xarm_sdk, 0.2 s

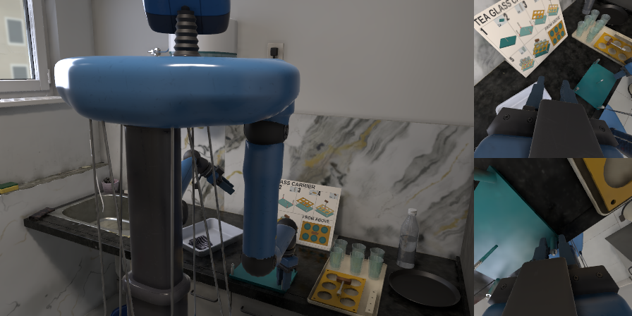R 372 -186 35, 0 0 -100, -48 -88 0, 24. L 566 151 294, 48 -58 -65, -83 -54 -13, 35. Base. Camera -803 -589 810, 86 45 -23, 47 -89 2
right.set_servo_cartesian([372.3, -186.1, 34.6, 180.0, 0.0, -28.8])
right.set_gripper_position(216)
left.set_servo_cartesian([565.7, 150.9, 294.0, -168.3, -48.2, -65.7])
left.set_gripper_position(315)
base.move(0.0, 0.0, 0.0)

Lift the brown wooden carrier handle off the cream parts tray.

right.set_servo_cartesian([372.5, -186.1, 51.3, 180.0, 0.0, -28.8])
left.set_servo_cartesian([565.9, 150.7, 293.8, -168.4, -48.2, -65.7])
base.move(-0.1, 0.0, 0.0)
